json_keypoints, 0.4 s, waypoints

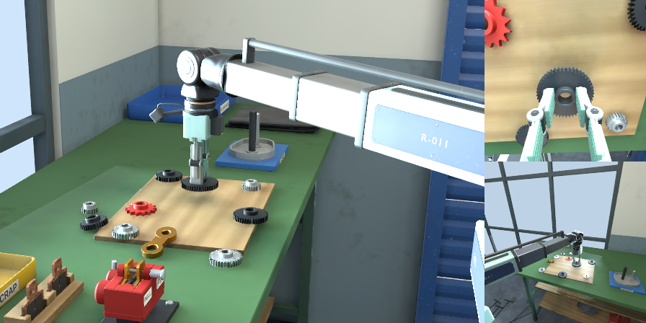R 677 -392 885, 1 0 -100, 0 -100 0, 28. Base. Camera 283 982 1350, 21 -93 -29, -97 -22 2
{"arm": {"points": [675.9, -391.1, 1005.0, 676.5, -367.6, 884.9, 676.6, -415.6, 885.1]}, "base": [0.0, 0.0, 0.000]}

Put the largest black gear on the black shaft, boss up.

{"arm": {"points": [659.7, -533.1, 1094.4, 660.5, -514.3, 974.4, 660.5, -552.8, 974.5]}, "base": [-0.2, 0.0, 0.000]}
